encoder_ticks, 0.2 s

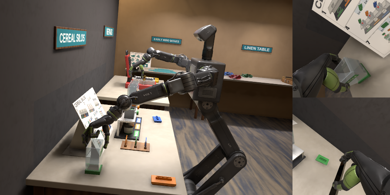R joints 101 82 -89 109 -102 68 -151, 471 -398 293, -1 -1 -100, 100 1 -1, 67, tips 15 5 124, 24 88 125, 6 88 125, -10 40 66, -21 39 59. L joints 91 62 -119 57 81 -29 3, 578 612 123, 0 37 -93, -100 -1 0, 65, tips 15 -7 125, 24 -87 125, 6 -87 125, -10 -41 66, -22 -39 60. Torso joints 425. Base. Camera 385 1697 605, 0 -97 -22, -99 -2 10
3193,2980,1036,3292,886,2825,333,67,15,5,124,24,88,125,6,88,125,-10,40,66,-21,39,59,3085,2752,698,2691,2969,1717,2077,65,15,-7,125,24,-87,125,6,-87,125,-10,-41,66,-22,-39,60,425,0,0,2048

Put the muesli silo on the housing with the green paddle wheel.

3193,2980,1036,3292,886,2825,333,67,15,5,124,24,88,125,6,88,125,-10,40,66,-21,39,59,3083,2752,699,2689,2971,1718,2075,56,15,-11,125,24,-82,125,6,-82,125,-10,-41,66,-21,-39,60,425,0,0,2048
